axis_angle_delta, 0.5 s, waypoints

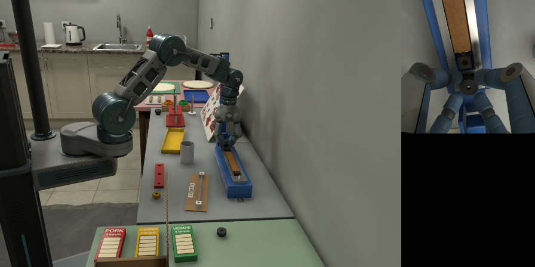R 602 -101 90, 0 0 -100, -25 97 0, 30, tips 0 -25 157, 25 0 157, 0 25 157, -24 0 157. Base. Camera -41 -1092 608, 43 82 -39, 89 -45 3

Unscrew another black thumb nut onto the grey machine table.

position: 0.0 0.1 0.0; rotation: 0.00 0.00 -1.00 57.6; gripper: 3.1; thumb: 0.0 0.0 0.0; index: 0.0 0.0 0.0; middle: 0.0 0.0 0.0; ring: 0.0 0.0 0.0
base: 0.0 0.0 0.0
